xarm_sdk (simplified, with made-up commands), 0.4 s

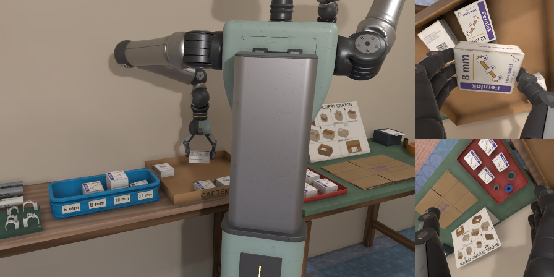R 536 -161 1293, 0 0 -100, 0 100 0, 126, tips 0 -75 145, 23 74 147, 0 74 147, -23 74 147. L 349 295 956, 0 -3 -100, -17 99 -3, 80, tips 0 52 145, 23 -45 147, 0 -45 147, -23 -45 147. Base. Camera -1098 -35 1488, 93 19 -30, 21 -98 2
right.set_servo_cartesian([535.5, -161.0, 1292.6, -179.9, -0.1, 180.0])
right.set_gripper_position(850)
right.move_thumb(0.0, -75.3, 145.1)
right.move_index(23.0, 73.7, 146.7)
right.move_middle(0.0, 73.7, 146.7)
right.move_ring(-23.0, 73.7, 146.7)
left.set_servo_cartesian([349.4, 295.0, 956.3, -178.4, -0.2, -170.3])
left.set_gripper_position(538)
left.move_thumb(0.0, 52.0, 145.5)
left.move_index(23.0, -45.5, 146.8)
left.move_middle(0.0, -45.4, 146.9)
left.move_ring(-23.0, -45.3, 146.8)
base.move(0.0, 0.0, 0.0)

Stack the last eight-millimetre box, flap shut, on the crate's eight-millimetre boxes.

right.set_servo_cartesian([535.4, -160.7, 1292.7, -179.9, -0.1, 180.0])
right.move_middle(0.0, 73.6, 146.8)
right.move_ring(-23.0, 73.6, 146.8)
left.set_servo_cartesian([283.9, 391.6, 954.7, -179.0, -0.7, -134.9])
left.set_gripper_position(437)
left.move_thumb(0.0, 43.0, 145.6)
left.move_index(23.0, -39.8, 146.8)
left.move_middle(0.0, -40.9, 146.9)
left.move_ring(-23.0, -39.5, 146.8)
base.move(-0.1, 0.0, 0.0)
